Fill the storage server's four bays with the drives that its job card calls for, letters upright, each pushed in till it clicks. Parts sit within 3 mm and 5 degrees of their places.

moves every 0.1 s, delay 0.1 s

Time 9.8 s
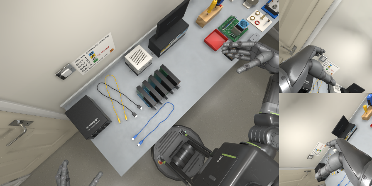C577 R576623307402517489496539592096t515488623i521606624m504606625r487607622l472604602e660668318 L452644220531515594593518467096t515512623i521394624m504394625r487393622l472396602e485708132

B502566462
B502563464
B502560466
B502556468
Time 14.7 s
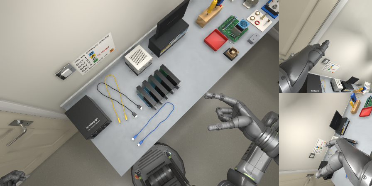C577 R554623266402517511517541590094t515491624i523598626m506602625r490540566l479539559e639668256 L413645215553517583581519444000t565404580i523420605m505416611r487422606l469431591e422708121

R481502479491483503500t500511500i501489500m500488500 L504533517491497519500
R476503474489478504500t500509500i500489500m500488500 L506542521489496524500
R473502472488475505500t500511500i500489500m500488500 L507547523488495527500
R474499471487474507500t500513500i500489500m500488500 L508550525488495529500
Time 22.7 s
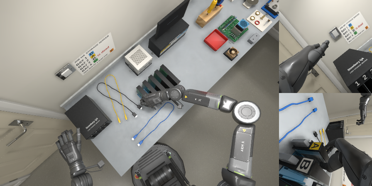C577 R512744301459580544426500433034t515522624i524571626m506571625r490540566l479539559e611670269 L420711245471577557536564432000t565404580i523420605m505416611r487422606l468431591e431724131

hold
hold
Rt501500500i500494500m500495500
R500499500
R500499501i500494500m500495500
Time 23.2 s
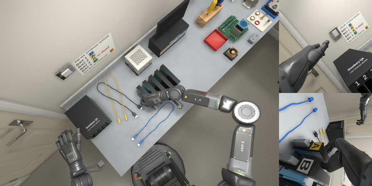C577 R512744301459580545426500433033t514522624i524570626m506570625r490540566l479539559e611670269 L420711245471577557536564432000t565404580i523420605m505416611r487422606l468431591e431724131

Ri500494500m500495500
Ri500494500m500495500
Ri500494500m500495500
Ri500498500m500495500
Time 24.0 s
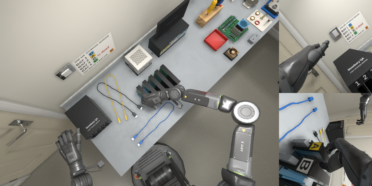C577 R512744301459580544426500433024t515522624i524560626m506560626r490540566l479539559e611670269 L420711245471577557536564432000t565404580i523420605m505416611r487422606l468431591e431724131

Rt503528491i497485494m499488494r500500497l501500497
Ri497484494m499487494r500500497
Rr500500497l501500498
Rr500500497l500500498
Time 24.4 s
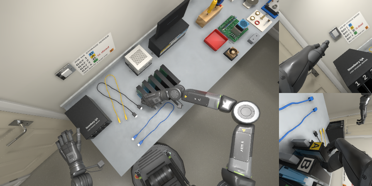C577 R512744301460580545426500433021t515524624i523560626m506560625r490540563l479539556e611670269 L420711245471577557536564432000t565404580i523420605m505416611r487422606l468431591e431724131

R501498499r500500497l500500498
hold
Rr500501497l500501498
hold
hold
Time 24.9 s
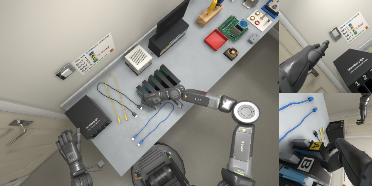C577 R512744301459580544426500433021t515524624i523560626m506560625r491540558l479540553e611670269 L420711245471577557536564432000t565404580i523420605m505416611r487422606l468431591e431724131

R501491499r499501499l500501499
R500482498
R500473497
R501467493t501527491i498484494r500502499l500501499
R499462483
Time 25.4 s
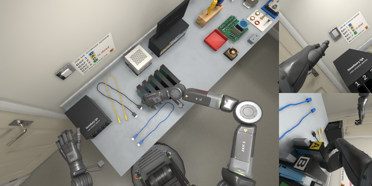C577 R512740301460580544426500433021t516524624i523560626m506560625r490541557l478541552e612667268 L420711245471577557535564432000t565404580i523420605m505416611r487422606l468431591e431724131

R494461472
R485473459
R479488451
R474497446500499499500
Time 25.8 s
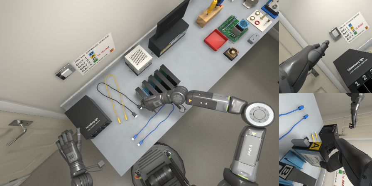C577 R510727292459580545426500433021t515524624i525559626m507560625r490543556l478542551e613656266 L420710245471577557535564432000t565404580i523420605m505416611r487422606l468431591e431724131

R473497447
R474497446
R475498446
R474499447
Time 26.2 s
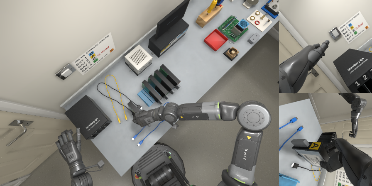C577 R499727271460580544426500432021t515524624i525559626m507560625r490543556l478542551e598642264 L420711245471577557536564432000t565404580i523420605m505416611r487422606l468431591e431724131

R472501448
R469503451
R466505453
R463507457e447501481
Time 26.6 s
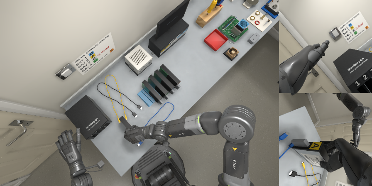C577 R487728250460580544426501432021t515524624i525559626m507560625r490543556l478542551e575631256 L420711245471577557536564432000t565404580i523420605m505416611r487422606l468431591e431724131

R461509460e451510484
R461511463e455516486
R461511467e458519486
R466514477e467525493
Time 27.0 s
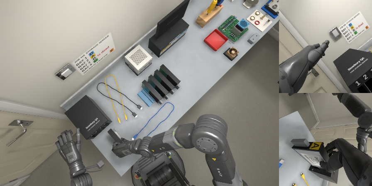C577 R471733234460580544426501432021t515524624i525559626m507560625r490543556l478542551e554633248 L420711245471577557536564432000t565404580i523420605m505416611r487422606l468431591e431724131

R472515488e477527500
R483513499e487523504
R491507504
R497503504
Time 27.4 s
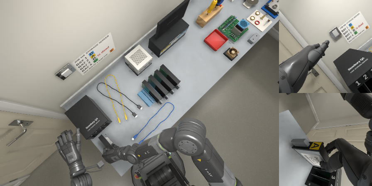C577 R459740228460580544426501432021t515524624i525559626m507560625r490543556l478542551e544643247 L419711245471577557536564432000t565404580i523420605m505416611r487422606l468431591e431724131

R499500502
hold
hold
hold
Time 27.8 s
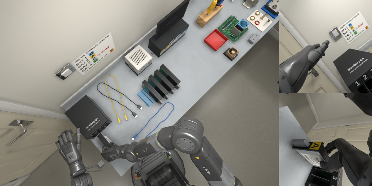C577 R457741230460580544426500432021t515524624i525559626m507560625r490543556l478542551e543645248 L420711245471577557536564432000t565404580i523420605m505416611r487422606l468431591e431724131

hold
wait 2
R503497500
hold
hold
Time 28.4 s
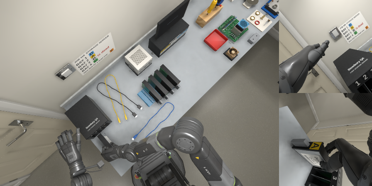C577 R457742230460580544426500432021t515524624i525559626m507560625r490543556l478542551e543645248 L420711245471577557536564432000t565404580i523420605m505416611r487422606l468431591e431724131

hold
hold
R500498501e502505504
R498498503500500501500e502507505
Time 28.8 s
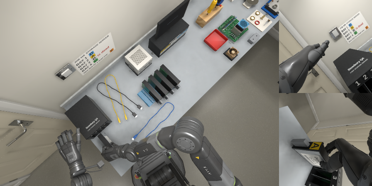C577 R458742230460580544427500432021t515524624i525559626m507560625r490543556l478542551e543645248 L420711245471577557536564432000t565404580i523420605m505416611r487422606l468431591e431724131

R498498504
R497496504501499501500
R497497503
R497498503
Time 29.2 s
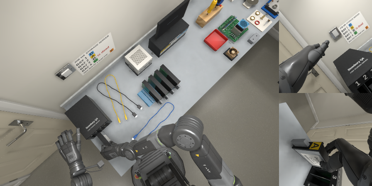C577 R456742232459580544427500432021t515524624i525559626m507560625r490543556l478542551e544647250 L420711245471577557536564432000t565404580i523420605m505416611r487422606l468431591e431724131

R498498504500500501500e502508505
R498497504
R498497504
R497497504
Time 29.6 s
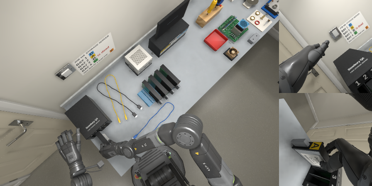C577 R454742233458579544427499432021t515524624i525559626m507560625r490543556l478542551e545650251 L420711245471577557536564432000t565404580i523420605m505416611r487422606l468431591e431724131

R497497504
R498497504
R498497503e499504501
R498497504
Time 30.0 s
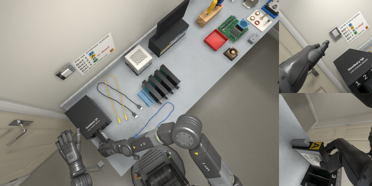C577 R452742235458579544427500432021t515524624i525559626m507560625r490543556l478542551e544650251 L420711245471577557536564432000t565404580i523420605m505416611r487422606l468431591e431724131

R497497504
R497497504
R497497503
R498497503
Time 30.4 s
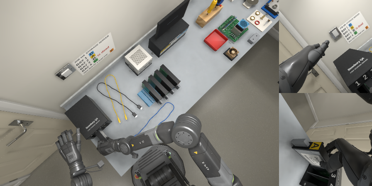C577 R451742237458579544427499432021t515524624i525559626m507560625r490543556l478542551e544651252 L420711245471577557536564432000t565404580i523420605m505416611r487422606l468431591e431724131

R498497504
R498497504e500505502
R497497504e498506501
R498498504e499502500
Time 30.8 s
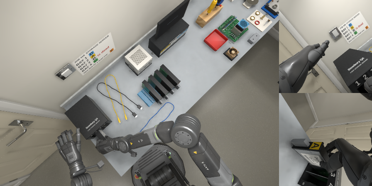C577 R449742239458579544427500432021t516524624i525559626m507560625r490543556l478542551e544652252 L420711245471577557536564432000t565404580i523420605m505416611r487422606l468431591e431724131

R497497504
R497497504
R497498504
R497498505
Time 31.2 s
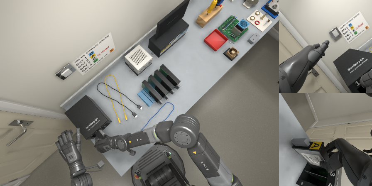C577 R447742240458579544427499432021t516524624i525559626m507560625r490543556l478542551e543653252 L420711245471577557536564432000t565404580i523420605m505416611r487422606l468431591e431724131

R497498505
R497498505
R497498506
R498499505
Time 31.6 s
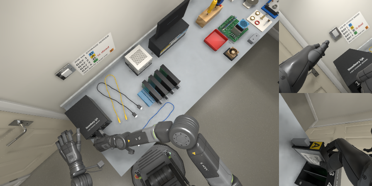C577 R446742242458579544427499432021t516524624i525559626m507560625r490543556l478542551e542653251 L420711245471577557536564432000t565404580i523420605m505416611r487422606l468431591e431724131

hold
hold
hold
Rt501525492i497486495m499489495e501503502
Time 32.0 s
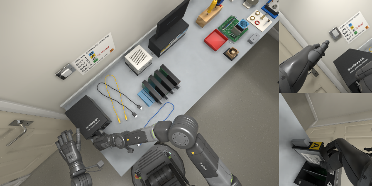C577 R445742243458579544427500432021t516524624i525559626m507560625r490543556l478542551e542654251 L420711245471577557536564432000t565404580i523420605m505416611r487422606l468431591e431724131

R501499501t500511498i499494498m500495498
R501499502t500499500i500501500m500501500
R502499503t500499500
R502499504t500499500i500501500m500501500
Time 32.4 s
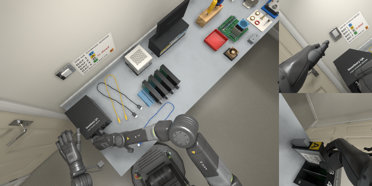C577 R445742244458579544427499432024t516522624i525561626m507561626r490543556l478542551e542655252 L420711245471577557536564432000t565404580i523420605m505416611r487422606l468431591e431724131

R503499503t500498500i500502500m500502500
R508499497t500496499i500503499m500503499e506504506
R515499487t499493500i500513499m500512499r500500503l501498502e511503509
R524498476t499496500i499512499m499514499r500499504l500499503
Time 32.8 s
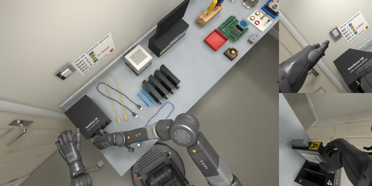C577 R446742244458579544427500432030t516519624i525564626m507565625r490543556l478542551e544655253 L419711245471577557536564432000t565404580i523420605m505416611r487422606l468431591e431724131

R530497470t499500500i499508500m499509500r500498507l501498505
R534500468501500501500t500503500i499502500m500502500l500499503
R535505469502500502500i499500500r500500503l501498503
R536512473504500503500m500498500r500500502l500499503e520533518
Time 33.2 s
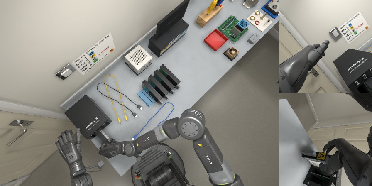C577 R458742232457578545427500432042t515518624i524575625m506576625r490541563l479540556e551657258 L420711245471577557536564432000t565404580i523420605m505416611r487422606l468431591e431724131

R535517479505500504500r500500502e521542517 L501500501
R532522485505500505500e520544514 L499502508499500499500
R526523491505500505500r500499501l500500501 L497505517497500497500
R513520501r500499501 L494508529495500495500
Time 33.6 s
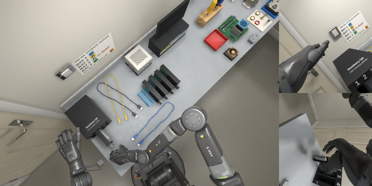C577 R471749224453573550427500432040t515519624i524575625m506574625r490541565l478539559e559672265 L419712247472578556536563431000t565404580i523420605m505416611r487422606l468431591e431725132

R500515510502500501500 L491513538493500493500
R491507514 L489515545492500491500
R489502513 L488516548492500491500
R487499514 L487516549492500491500
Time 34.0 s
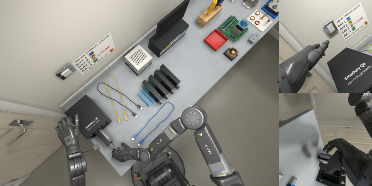C577 R470755228452571552427500432040t515519624i524575625m506574625r490540566l478539559e561680266 L415718262480586548542552426000t565404580i523420605m505416611r487422606l468431591e432722146

R485498518 L488517549492500491500
R481498524 L488518547492500491500
R478500528m499504503 L489521544493499492500
R477500529 L492525533495499494500
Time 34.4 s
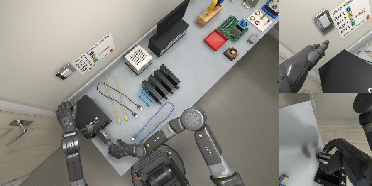C577 R464754234451571551428500431040t515519624i524575625m507573624r490540566l478539559e560678265 L411725281492592537548537420000t565404580i523420605m505416611r487422606l468431591e436715167

R479500526m499503503e489493495 L496528520497500496500
R481499524 L499527506
R483498519 L501522499
R488498514 L503519496
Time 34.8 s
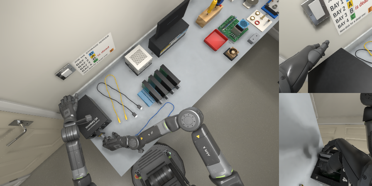C577 R456755243451571551428500431041t515519624i524575625m506575626r490540566l478539559e556676263 L409736288497594533550531419000t565404580i523420605m505416611r487422606l468431591e441712177

R490498515 L503514496
L503508498
Rm499501500
Rm499500500
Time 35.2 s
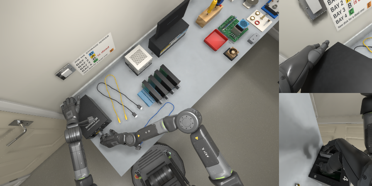C577 R453755247452571551428500431041t515519624i524575625m506575626r490540566l478539559e554676262 L410742287496594534550531419000t565404580i523420605m505416611r487422606l468431591e442715175

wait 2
R499498504 L502499498
R497498506m499499500 L504499496
R497498507 L505499495
R497498508 L504498496
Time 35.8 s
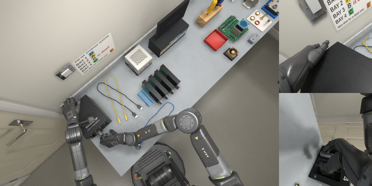C577 R453755247451571551428500431041t515519624i524575625m507575625r490540566l478539559e554676262 L411742286496594534550531419000t565404580i523420605m505416611r487422606l468431591e442716174

R496498510 L504499497l500501500
R496498511 L504499497
R496498512m498501501
R496498513m497501502 Li500504499l500504499
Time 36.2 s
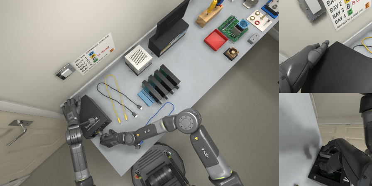C577 R452755247451571550429500430040t515519624i524575625m507573624r490540566l478539559e554676262 L411742285496594534549531419000t565404580i523417605m505416611r487422606l468429592e442717173

R496498513
R496498513m497501503 Li500505499l501505499
Rm496501503 Li500506499l501506498
hold
Rm496502503 L504500498i501506498l501506498
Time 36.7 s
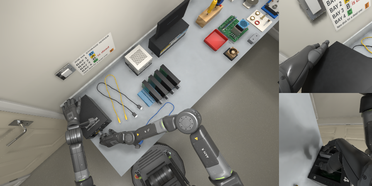C577 R452755247450572549429500429040t515519624i524575625m507573624r490540566l478539559e553676262 L411741285497594533549531419000t565404580i523417606m505416611r487422606l468429592e441717173

L504500498i501506498l501506498
Rm496503504 Li500507498l501507498
R499497510m498502502 L502499500i500507498
R504497503t500507499i500497500m499499501r500500499 L500499503i500507498l500507497
R510497496t501516497i499492499m499494499r500500497l501501498 L498500504i500507498l500507497
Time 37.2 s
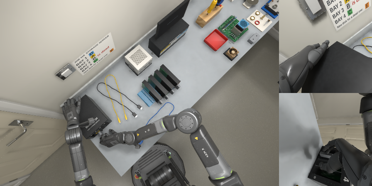C577 R452755247451571550429500430040t515519624i524575625m507575625r490540566l478539559e554676262 L411741285497594533549530418000t565404580i523419605m505416611r487422606l468431591e441716173

R517495488t502525494i499488498m499487497l501501497 L498499504
R528490483t502523493i499488497m500487496r500500497 L498498503i500502499l500502499
R538482486t499488503i501504501m500503502r500500502l500500502 L499497502i500498501
R545477497r500500502l500499502 L499498501i500495501l500496502
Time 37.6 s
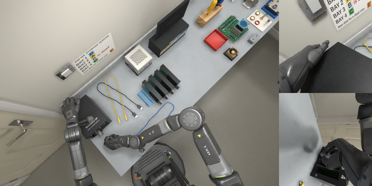C577 R460752243452571552427500431003t517544618i523562623m506562622r490540563l479540556e558675264 L409742287497594534549531419000t565404580i523425603m505416611r487422606l468437589e442715175

R548478512499501499500m500508503l500500502e544476513 Li500495501l500495502
R548482526r500500502l500500501e548474510 Li500497501
R545485535498500498500l500500501e550475507 Ll500498501
R542487540498500498500e548479503
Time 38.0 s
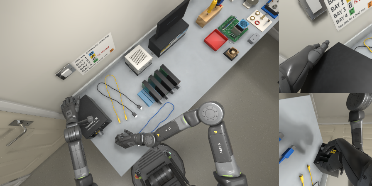C577 R478744248452571552427500432033t515523624i524571625m506571626r490540566l479539559e575667269 L409742288496594534550531419000t565404580i523420605m505416611r487422606l468432591e442715176

R542487542498500498500e549479500
R541488541498500498500e543478496
R541488541498500498500
R541489541
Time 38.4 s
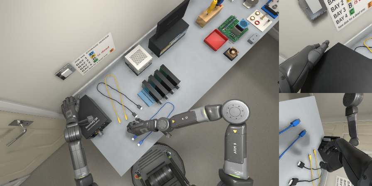C577 R495740265454574549427500432034t515522624i524571625m506571626r490540566l479539559e595659269 L409742288496594534550531419000t565404580i523420605m505416611r487422606l468432591e442715176

R540487541499501498500
R540487541498501498500
R540487541e531491490
R540488541499500498500e534504492
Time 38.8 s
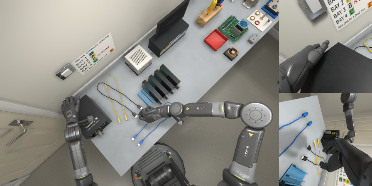C577 R511735282455576548426499432034t515522624i524571625m506571626r490540566l479539559e608651265 L409742288496594534550531419000t565404580i523420605m505416611r487422606l468432591e442715176

R541490541499500498500e533508492
R541489541498501498500e528508492
R541488540498501498500e526513493
R539488541499500498500e523519495 L500499499
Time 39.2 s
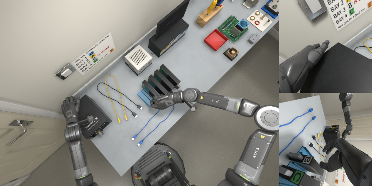C577 R528731298457578546426499432034t515522624i524571625m506571626r490540566l479539559e622653262 L410742288496594534550531419000t565404580i523420605m505416611r487422606l468432591e442715176

R539490541499500498500e518523497
R537493543e510523500
R535496546499500499500e502524503
R530500544e492522508
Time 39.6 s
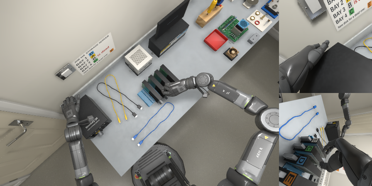C577 R544728315458579545426500432034t515522624i524571625m506571626r490540566l479539559e630662260 L410742288496594534550531419000t565404580i523420605m505416611r487422606l468432591e442715176

R524505539500500499500e485517510
R517505532
R510504523
R505502512
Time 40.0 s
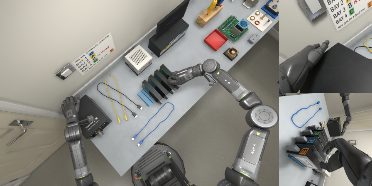C577 R553730331459580544427500432034t515522624i524571625m506571626r490540566l479539559e625669263 L410742288496594534550531419000t565404580i523420605m505416611r487422606l468432591e442715176

R502500504
hold
hold
hold
hold
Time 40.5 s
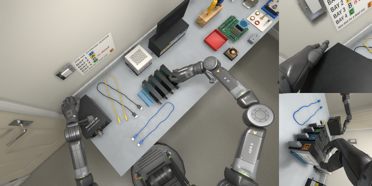C577 R554731333459580544426500432034t515522624i524571625m506571626r490540566l479539559e623670265 L410742288496594534550531419000t565404580i523420605m505416611r487422606l468432591e442715176

hold
R498499498
R498499497
hold
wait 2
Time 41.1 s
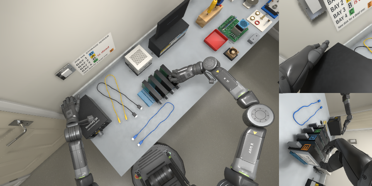C577 R554731333459580544426500432034t515522624i524571625m506571626r490540566l479539559e623670265 L410742288496594534550531419000t565404580i523420605m505416611r487422606l468432591e442715176

R497504501499501501500
R495510503498501502500
R494515505497500502500
R494515505498500502500
R495513504
